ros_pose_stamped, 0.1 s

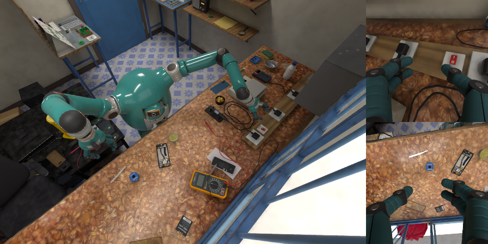R 360 -357 376, 0 0 -100, 0 100 0, 50, tips 0 -34 146, 12 33 146, -12 33 146. L 604 507 122, 54 47 -70, 35 -88 -33, 50, tips 0 34 145, 12 -33 147, -12 -33 147. Base. Camera 803 -259 1054, -43 31 -85, 62 78 -4
right_pose: {position: {x: 0.3601, y: -0.3572, z: 0.3763}, orientation: {x: 0.000, y: 1.000, z: 0.000, w: 0.000}}
right_gripper: {position: 0.0497}
right_thumb: {thumb_x: 0.0000, thumb_y: -0.0340, thumb_z: 0.1456}
right_index: {index_x: 0.0115, index_y: 0.0328, index_z: 0.1464}
right_middle: {middle_x: -0.0115, middle_y: 0.0328, middle_z: 0.1464}
left_pose: {position: {x: 0.6041, y: 0.5073, z: 0.1216}, orientation: {x: -0.915, y: -0.114, z: -0.320, w: 0.219}}
left_gripper: {position: 0.0496}
left_thumb: {thumb_x: 0.0000, thumb_y: 0.0340, thumb_z: 0.1454}
left_index: {index_x: 0.0115, index_y: -0.0326, index_z: 0.1467}
left_middle: {middle_x: -0.0115, middle_y: -0.0326, middle_z: 0.1467}
base: {forward: 0.0000, left: 0.0000, turn_left: 0.000}

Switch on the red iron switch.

right_pose: {position: {x: 0.3599, y: -0.3572, z: 0.3764}, orientation: {x: 0.000, y: 1.000, z: 0.000, w: 0.000}}
right_gripper: {position: 0.0500}
right_thumb: {thumb_x: 0.0000, thumb_y: -0.0343, thumb_z: 0.1457}
right_index: {index_x: 0.0115, index_y: 0.0326, index_z: 0.1467}
right_middle: {middle_x: -0.0115, middle_y: 0.0326, middle_z: 0.1467}
left_pose: {position: {x: 0.6392, y: 0.5060, z: 0.1045}, orientation: {x: -0.915, y: -0.110, z: -0.321, w: 0.218}}
left_gripper: {position: 0.0499}
left_thumb: {thumb_x: 0.0000, thumb_y: 0.0338, thumb_z: 0.1459}
left_index: {index_x: 0.0115, index_y: -0.0330, index_z: 0.1468}
left_middle: {middle_x: -0.0115, middle_y: -0.0330, middle_z: 0.1468}
base: {forward: -0.0002, left: 0.0001, turn_left: 0.000}
